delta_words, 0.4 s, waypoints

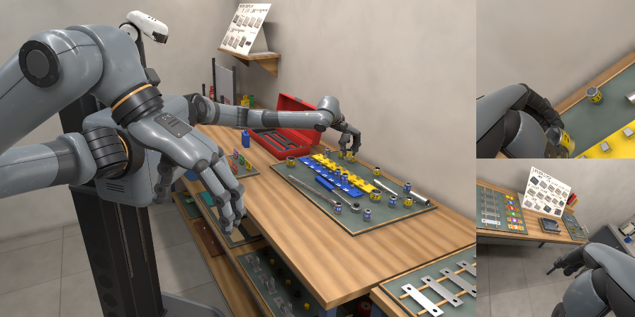R -62 254 399, 0 100 0, 94 0 -35, 96, tips 17 -13 122, 29 106 123, 6 107 125, -18 107 121. L 424 553 1226, 3 100 0, -90 3 -44, 20, tips 16 -29 123, 25 -65 124, 6 -66 125, -13 -41 58. Base. Camera 1453, -1 42 91, 100 2 0

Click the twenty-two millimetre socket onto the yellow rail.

R right 0 L left 14 down 2 near 9 ccw 4 close 15t508453473i498528488m500527486r500500500 B500500500
